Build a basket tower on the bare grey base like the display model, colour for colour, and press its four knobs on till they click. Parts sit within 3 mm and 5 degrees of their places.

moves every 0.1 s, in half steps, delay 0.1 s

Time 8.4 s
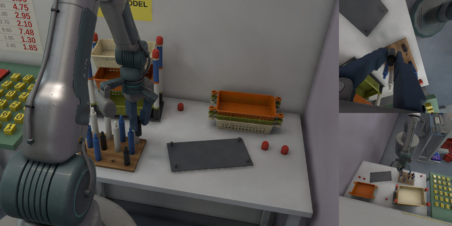C536 R475677474500600499420499439019e461536418

R590522557501490498500
R583530556501492498500
R568540549501492498500
R552546537501494498500
R528544522503496497500
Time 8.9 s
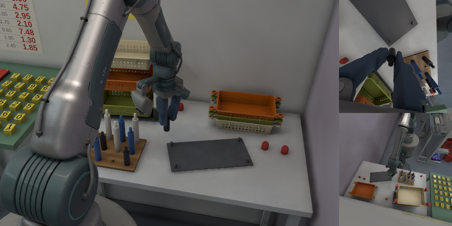C536 R497685489499600499426499433019e474549428

R509536508
R500520500
R497506497500500500500
hold
hold
hold
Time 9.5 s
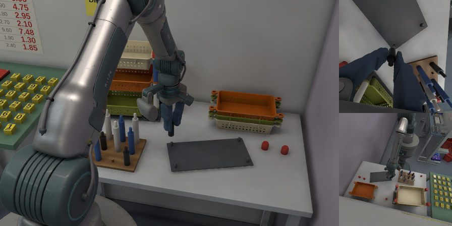C536 R499692491500600500427500432019e477555433

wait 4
R501512490
R505526483
R505528486
R503522494
R499520499
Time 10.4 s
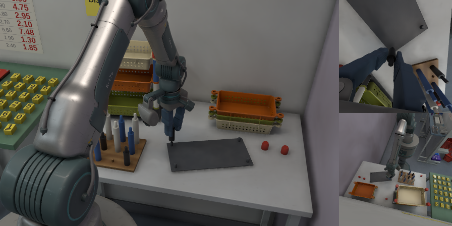C536 R500696489500600500427500432019e478557434

R499520499
R499520499
R499518499
R499510499
R500502497
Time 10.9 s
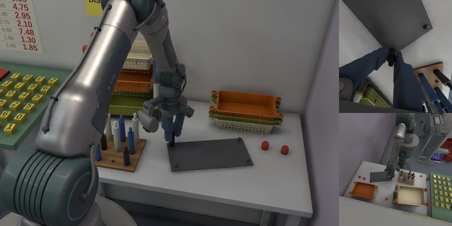C536 R500702489500600500427500432019e479561436

hold
hold
R500500497500500500510
R497498497
hold
